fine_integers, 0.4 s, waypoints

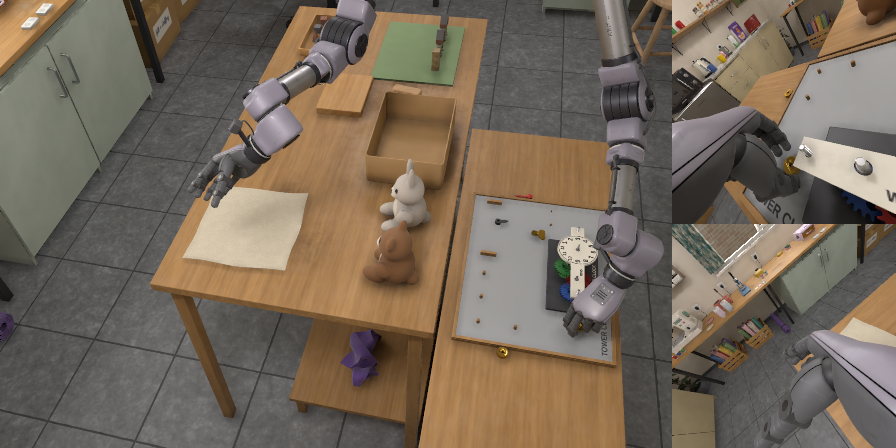R 775 -275 354, 87 -8 -49, -31 -86 -40, 96, tips 15 -12 123, 26 105 124, 5 106 125, -16 106 122, -40 102 103. L 442 479 36, 0 0 -100, -94 34 0, 35, tips 15 -22 124, 23 -72 125, 5 -72 126, -11 -40 66, -27 -38 59. Base. Camera 1383 535 1305, -53 -41 -74, -55 83 -6
77452,-27549,35420,-24509,7273,-14678,9600,1502,-1207,12306,2592,10543,12444,500,10633,12532,-1610,10618,12174,-3972,10202,10319,44202,47903,3579,-17981,25741,-3,3523,1511,-2193,12450,2272,-7196,12539,500,-7234,12555,-1129,-3987,6556,-2710,-3782,5902,0,0,0

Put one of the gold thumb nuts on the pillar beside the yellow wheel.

77428,-27553,35404,-24516,7267,-14668,9600,1499,-1202,12307,2592,10539,12445,500,10631,12533,-1610,10615,12175,-3972,10200,10320,44161,47892,2510,-17978,25710,84,3577,1516,-2140,12458,2292,-7210,12549,500,-7237,12560,-1138,-3986,6566,-2745,-3812,5897,19,-6,-1
